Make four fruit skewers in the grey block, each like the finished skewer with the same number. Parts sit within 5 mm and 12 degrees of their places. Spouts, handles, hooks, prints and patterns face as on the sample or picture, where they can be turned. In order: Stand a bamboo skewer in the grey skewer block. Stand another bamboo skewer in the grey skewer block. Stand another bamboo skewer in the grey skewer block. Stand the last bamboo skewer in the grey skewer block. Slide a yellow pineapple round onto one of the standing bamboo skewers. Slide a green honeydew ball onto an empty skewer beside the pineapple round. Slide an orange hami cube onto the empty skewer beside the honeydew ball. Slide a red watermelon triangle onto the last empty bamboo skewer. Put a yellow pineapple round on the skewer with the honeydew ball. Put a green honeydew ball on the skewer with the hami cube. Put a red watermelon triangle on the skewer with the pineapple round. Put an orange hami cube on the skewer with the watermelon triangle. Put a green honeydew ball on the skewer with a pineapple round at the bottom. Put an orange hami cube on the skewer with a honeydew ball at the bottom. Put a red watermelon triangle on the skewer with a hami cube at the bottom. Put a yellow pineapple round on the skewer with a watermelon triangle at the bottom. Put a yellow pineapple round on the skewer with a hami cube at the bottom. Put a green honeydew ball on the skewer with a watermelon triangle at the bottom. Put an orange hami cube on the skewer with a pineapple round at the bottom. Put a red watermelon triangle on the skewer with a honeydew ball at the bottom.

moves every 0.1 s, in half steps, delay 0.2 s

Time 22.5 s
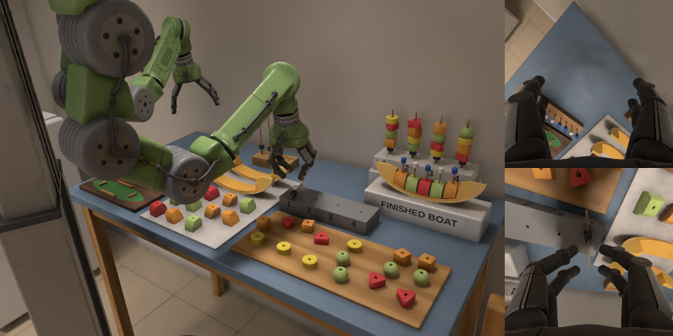C525 R516618491509597523406500535030t518477647i518523647m482523647r482477647e457586429 L441601598508598519599490508126t518574647i518426647m482426647r482574647e411576524

R500524498
R500532498
R500534498
R498532498
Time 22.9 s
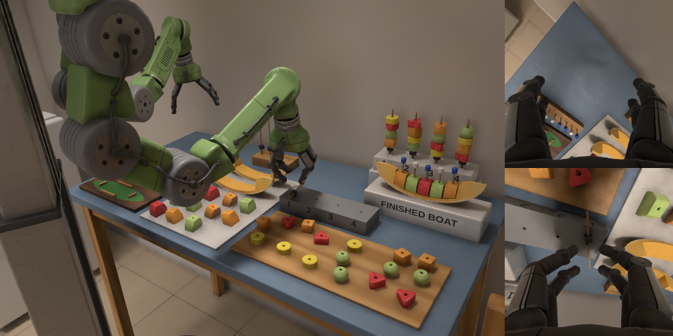C525 R516622491509597522406500535030t518477647i518523647m482523647r482477647e457587429 L441601598508598519599490508126t518574647i518426647m482426647r482574647e411576524

R498528498
R498518498
R498510498
R498504498500498500500
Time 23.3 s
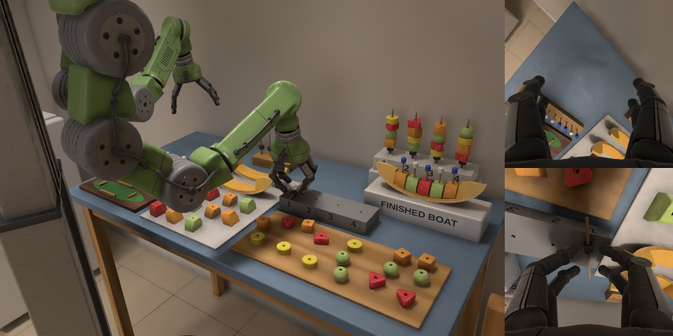C525 R516629491509597522406500535030t518477647i518523647m482523647r482477647e456590428 L441601598508598519599490508126t518574647i518426647m482426647r482574647e411576524

hold
R500500498
Rt500503500i500497500m500497500r500503500
Rt500505500i500495500m500495500r500505500
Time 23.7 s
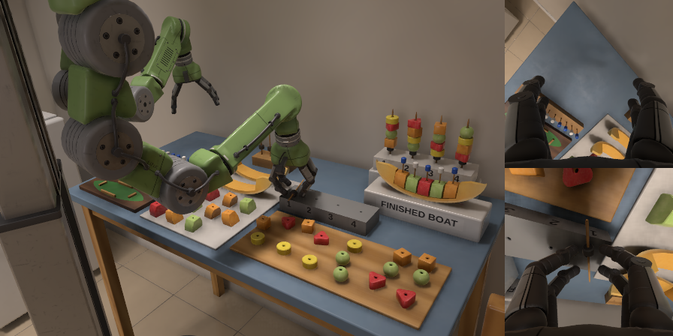C525 R516630491508597522406500534030t518477647i518523647m482523647r482477647e455590427 L441601598508598519599490508126t518574647i518426647m482426647r482574647e411576524

Rt500505500m500495500
Rt500505500i500495500m500495500r500505500
Rt500505500i500495500m500495500r500505500
Ri500495500
Rt500503499i500496499m500496499r500504499
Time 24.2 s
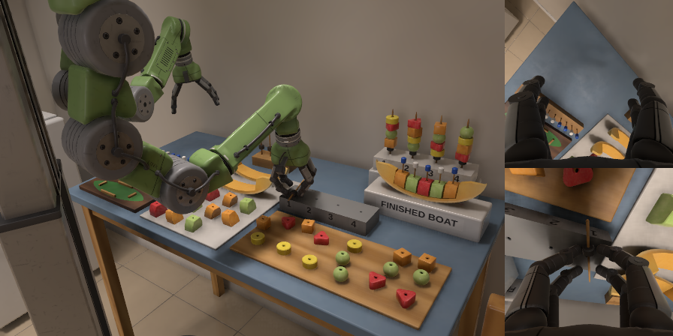C525 R516630491508597522406500534020t518483647i518519647m482518647r482482647e456590428 L441601598508598519599490508126t518574647i518426647m482426647r482574647e411576524

Rm500497499
Rt500503499i500495499m500497499r500503499
Ri500496499
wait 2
R498492498
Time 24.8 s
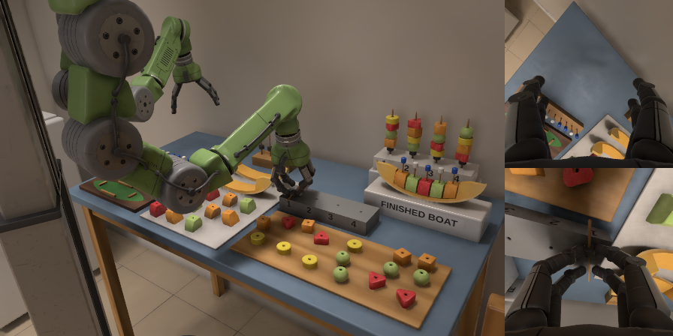C525 R516630491508597522406500534015t518486647i518516647m482512646r482488646e456590428 L441601598508598519599490508126t518574647i518426647m482426647r482574647e411576524

R500482498
R500468496
R502460494502496500500
R509464491502484500500
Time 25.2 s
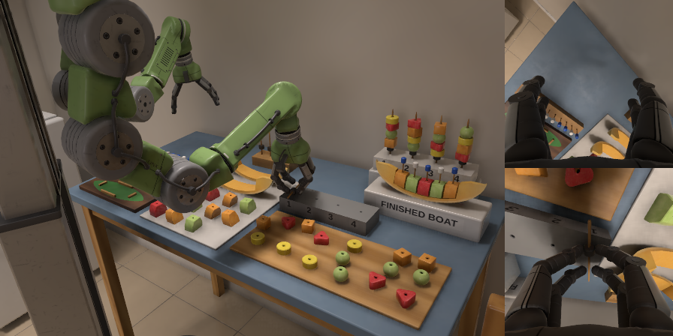C525 R516628491508597522406500534015t518486647i518516647m482511646r482489646e456590428 L441601598508598519599490508126t518574647i518426647m482426647r482574647e411576524

R515470487502472500500
R517478485502466500500
R517484485502462500500
R517488483502462500500
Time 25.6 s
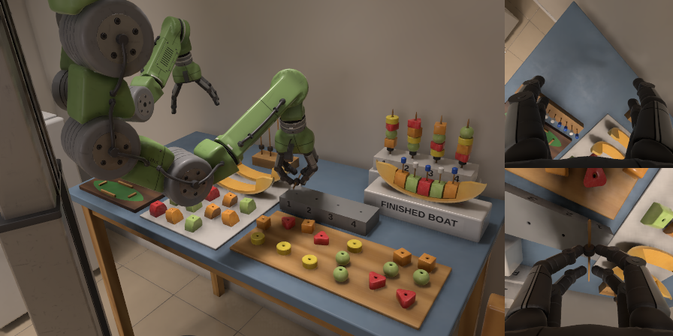C525 R519620489505597525402500520014t518486647i518516647m482511646r482489646e458587429 L441601598508598519599490508126t518574647i518426647m482426647r482574647e411576524

R517492483502464498500
R517496485502464498500
R517498483502462500500
R517500483504462500500
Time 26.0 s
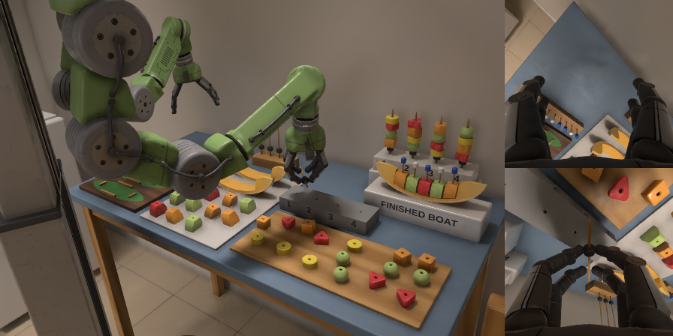C525 R523618486498596527400500492014t518486647i518516647m482511646r482489646e462584429 L441601598508598519599490508126t518574647i518426647m482426647r482574647e411576524

R519502485504462500500
R517506485502462500500
R517508485502464500500
R517512483502464500500
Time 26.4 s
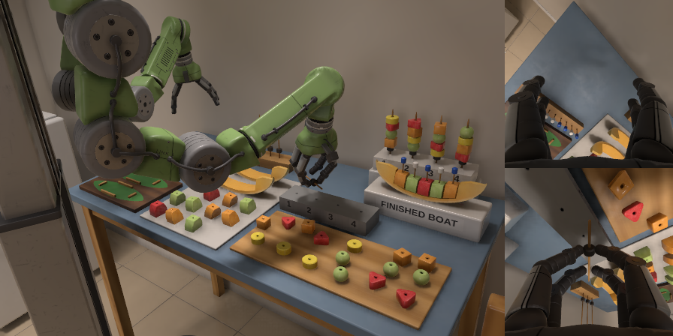C525 R526619483489596527407500463014t518486647i518516647m482511646r482489646e468580430 L441601598508598519599490508126t518574647i518426647m482426647r482574647e411576524

R517516485502464500500
R515526487502468500500
R513534489502476500500
R507532492500488500500
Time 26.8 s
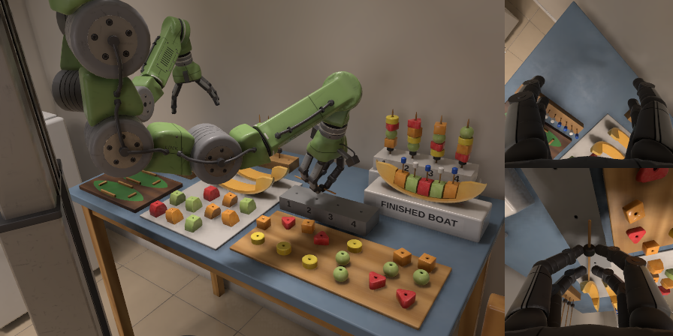C525 R530623480481595524421500439014t518486647i518516647m482511646r482489646e473577431 L441601598508598519599490508126t518574647i518426647m482426647r482574647e410576524

R500528496
R498518498
R498506498
hold
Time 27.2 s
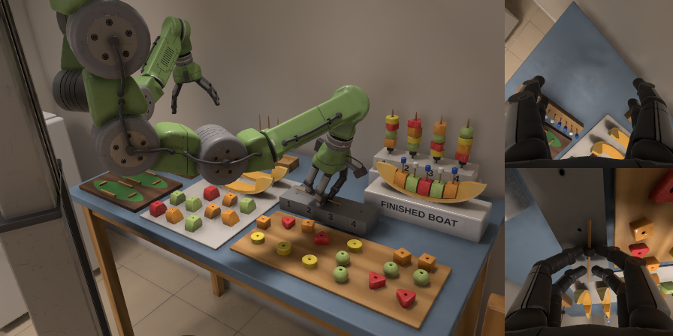C525 R532630479479595523426500433014t518486647i518516647m482511646r482489646e476578431 L441601598508598519599490508126t518574647i518426647m482426647r482574647e410576524

hold
Rt500502499i500497499
Rt500501500i500499500
Rt500499500i500501500m500501500r500499500
Rt500498500i500502500m500502500r500498500
Rt500498500i500502500m500503500r500497500
